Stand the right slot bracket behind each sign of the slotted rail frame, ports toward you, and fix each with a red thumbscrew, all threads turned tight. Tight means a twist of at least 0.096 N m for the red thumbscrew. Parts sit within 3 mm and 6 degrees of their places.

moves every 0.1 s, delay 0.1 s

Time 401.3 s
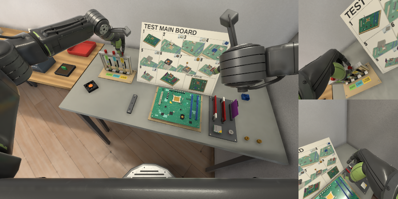C556 R562579330490582556597496523019t515523625i515570625m506544574r490540566l479539560e612521282 L467608395500600500473500404001t513464624i517441625m507455570r490458561l478459556e414552310 E500556

Lt501484496
Li502514495
Lt503484496
Lt496497500i502502500
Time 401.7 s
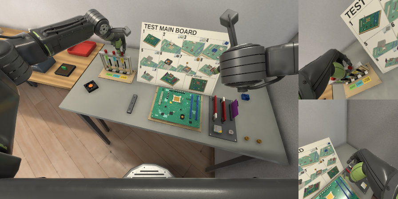C556 R562578330490582556597496523019t515523625i515570625m506544574r490540566l479539560e612521282 L467608395500600500473500404000t509462624i523443625m507455570r490458561l478459556e414552310 E500556

Lt495499500i504499500
Lt495501500i505498500
Lt499503499i502497499
Lt504506500i496495500
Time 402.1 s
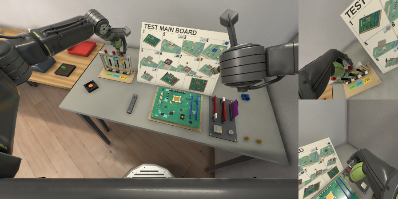C556 R562579330490583556597496523019t515523625i515570625m506544574r490540566l479539560e612521282 L467608395500600500473500404000t503461624i527442625m507455570r490458561l478459556e414552310 E500556

Lt510507500i491494500
Lt512505500i489495500
Lt509500499i493500499
Lt504493498i497507498
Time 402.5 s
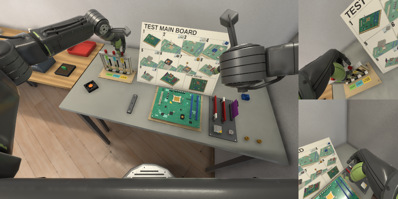C556 R562578330490582556597496523019t515523625i515570625m506544574r490540566l479539560e612521282 L467608395500600500473500404007t515468624i516436625m507455570r490458561l478459556e414552310 E500556

Lt501487497i501514497
Lt501485497i502515497
Lt498487497
Li502513496
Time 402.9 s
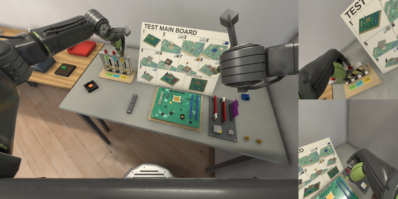C556 R562578330490582556597496523019t515523625i515570625m506544574r490540566l479539560e612521282 L467608395500600500473500404002t516464624i516440625m507455570r490458561l478459556e414552310 E500556

Lt498486495i503513495
Lt498485495i503514495
Li503514495
Lt499484496i503514495
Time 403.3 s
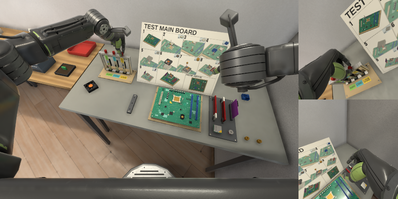C556 R562579330490582556597496523019t515523625i515570625m506544574r490540566l479539560e612521282 L467608395500600500473500404000t512464624i518441625m507455570r490458561l478459556e414552310 E500556

Lt501484496
Lt502484496
Li500513495
Lt496499500i503501500
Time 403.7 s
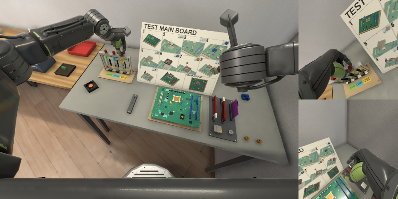C556 R562578330490582556597496523019t515523625i515570625m506544574r490540566l479539560e612521282 L467608395500600500473500404000t508461624i523443625m507455570r490458561l478459556e414552310 E500556

Lt494501500i505499500
Lt496502500i504497500
Lt501505500i499495500
Lt508506500i493494500
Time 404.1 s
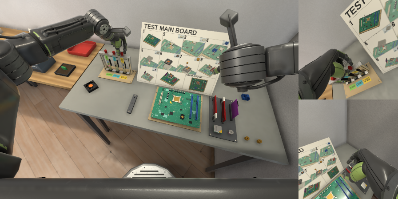C556 R562579330490583556597496523019t515523625i515570625m506544574r490540566l479539560e612521282 L467608395500600500473500404000t503462624i527442625m507455570r490458561l478459556e414552310 E500556

Lt512506500i489495500
Lt510503500i491498500
Lt506497499i495504499
Lt503489497i500511498
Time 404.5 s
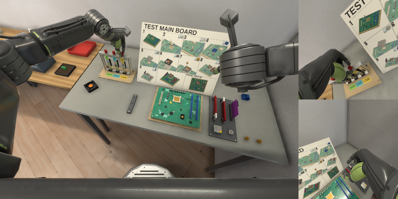C556 R562578330490582556597496523019t515523625i515570625m506544574r490540566l479539560e612521282 L467608395500600500473500404007t515468624i516436625m507455570r490458561l478459556e414552310 E500556

Lt501484496i502515496
Lt498486496i502514496
hold
Lt498486496i503513496
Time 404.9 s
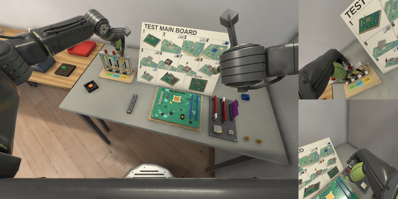C556 R562578330490582556597496523019t515523625i515570625m506544574r490540566l479539560e612521282 L467608395500600500473500404002t515464624i516440625m507455570r490458561l478459556e414552310 E500556

hold
Lt499485495i504514495
Lt500484496
Li503514495
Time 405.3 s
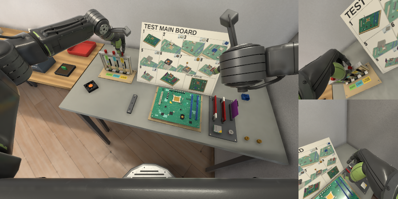C556 R562579330490582556597496523019t515523625i515570625m506544574r490540566l479539560e612521282 L467608395500600500473500404000t511463624i519441625m507455570r490458561l478459556e414552310 E500556

Lt502484496
Li500514495
Lt498498500i502501500
Lt496501500i504499500
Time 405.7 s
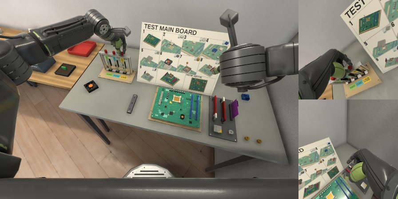C556 R562579330490582556597496523019t515523625i515570625m506544574r490540566l479539560e612521282 L467608395500600500473500404000t506460624i524444625m507455570r490458561l478459556e414552310 E500556

Lt496502500i504498500
Lt499504500i501496500
Lt505506500i495494500
Lt510506500i490494500
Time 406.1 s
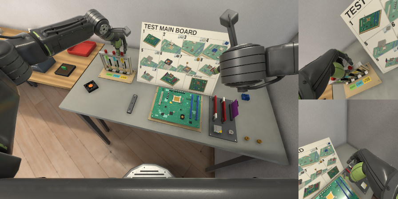C556 R562579330490583556597496523019t515523625i515570625m506544574r490540566l479539560e612521282 L467608395500600500473500404000t504463624i527441625m507455570r490458561l478459556e414552310 E500556

Lt511505500i489496500
Lt508499499i493501499
Lt504492498i498508498
Lt502486497i502514497
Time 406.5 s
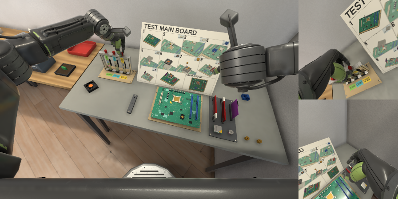C556 R562579330490582556597496523019t515523625i515570625m506544574r490540566l479539560e612521282 L467608395500600500473500404006t515467624i515437624m507455570r490458561l478459556e414552310 E500556

Lt498486497i502515497
hold
Lt498487496
Lt499486495i503513495
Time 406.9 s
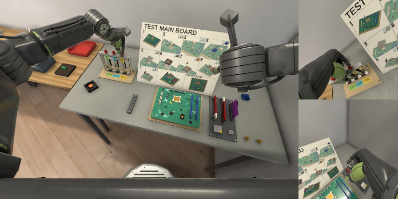C556 R562578330490582556597496523019t515523625i515570625m506544574r490540566l479539560e612521282 L467607395500600500473500404001t514464624i516441625m507455570r490458561l478459556e414552310 E500556

Lt500485495i504513495
Li504514495
Lt500484496i503514495
Lt501484496
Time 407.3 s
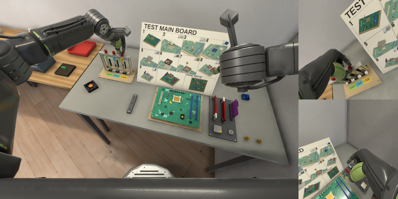C556 R562579330490582556597496523019t515523625i515570625m506544574r490540566l479539560e612521282 L467608395500600500473500404000t510463624i521442625m507455570r490458561l478459556e414552310 E500556

hold
Lt497497500i502502500
Lt496499500i504500500
Lt495501500i506499500
